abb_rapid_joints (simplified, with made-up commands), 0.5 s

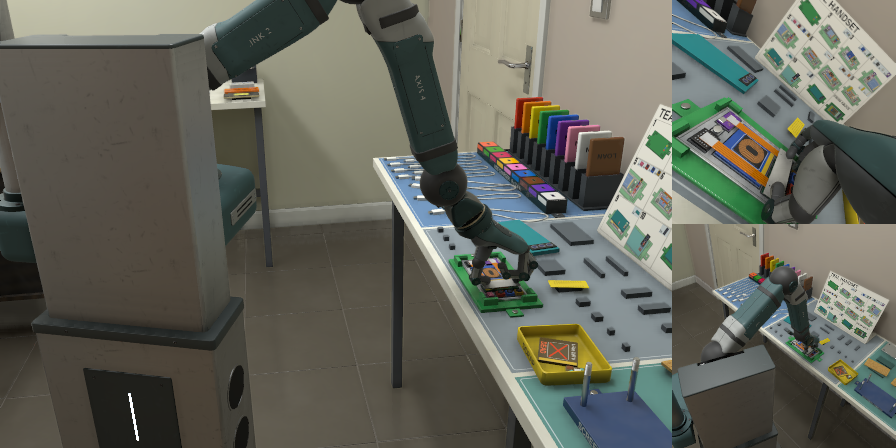R joints 72 50 113 -21 3, 240 -506 16, 3 0 -100, 27 -96 1, 23, tips 16 20 106, 17 74 107, 6 44 74. Torso joints 678. Base. Camera -829 -454 573, 90 21 -38, 21 -98 -3
MoveAbsJ [72.2,50.0,113.3,-20.6,2.8], v10, fine, tool0;
g_MoveTo 23.5;
Set_thumb [16.1,20.1,106.0];
Set_index [16.6,73.6,107.0];
Set_middle [6.3,43.5,73.8];
Set_torso [678.3];
Set_base [0.0,0.0,0.0];

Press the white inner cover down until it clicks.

MoveAbsJ [72.2,52.6,111.8,-21.2,3.7], v30, fine, tool0;
g_MoveTo 24.6;
Set_thumb [16.3,19.8,106.3];
Set_index [15.7,74.5,108.6];
